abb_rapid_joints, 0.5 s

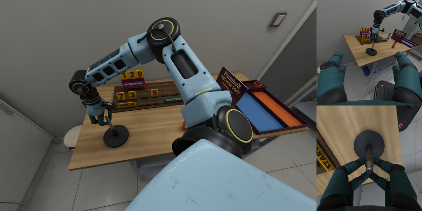R joints -63 146 50 95 -68 66 112, 501 -173 971, 0 0 -100, -45 89 0, 9, tips 19 -12 130, 19 13 131, -19 4 127, -19 -5 128. L joints 9 54 10 100 -53 83 -143, 455 262 1114, 19 -95 -26, -95 -24 18, 112, tips 19 66 131, 19 -66 131, -19 -66 131, -19 66 131. Torso joints 727. Base. Head -54 47. Camera 102 -63 1427, 40 -55 -73, -81 -59 0
T_ROB_R: MoveAbsJ [-63.1,146.4,50.3,95.2,-68.0,65.7,112.0], vmax, fine, tool0;
T_ROB_R: g_MoveTo 8.7;
T_ROB_R: Set_thumb [18.6,-12.0,130.2];
T_ROB_R: Set_index [18.6,12.9,130.7];
T_ROB_R: Set_middle [-18.6,4.2,127.5];
T_ROB_R: Set_ring [-18.6,-5.3,127.6];
T_ROB_L: MoveAbsJ [9.2,54.4,9.9,100.4,-53.4,83.1,-142.8], vmax, fine, tool0;
T_ROB_L: g_MoveTo 111.7;
T_ROB_L: Set_thumb [18.6,66.1,131.0];
T_ROB_L: Set_index [18.6,-66.2,131.0];
T_ROB_L: Set_middle [-18.6,-66.2,131.0];
T_ROB_L: Set_ring [-18.6,66.2,131.0];
Set_torso [727.2];
Set_base [0.0,0.0,0.0];
Set_head [-53.9,47.1];

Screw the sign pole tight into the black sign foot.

T_ROB_R: MoveAbsJ [-59.5,146.3,44.9,96.0,-65.0,62.8,161.9], vmax, fine, tool0;
T_ROB_R: g_MoveTo 0.0;
T_ROB_R: Set_thumb [18.7,13.9,115.2];
T_ROB_R: Set_index [18.6,-27.0,102.7];
T_ROB_R: Set_middle [-18.6,-24.8,105.5];
T_ROB_R: Set_ring [-18.6,24.6,105.6];
T_ROB_L: MoveAbsJ [9.1,54.3,10.0,100.3,-53.4,83.1,-142.9], vmax, fine, tool0;
Set_base [0.1,0.0,0.0];
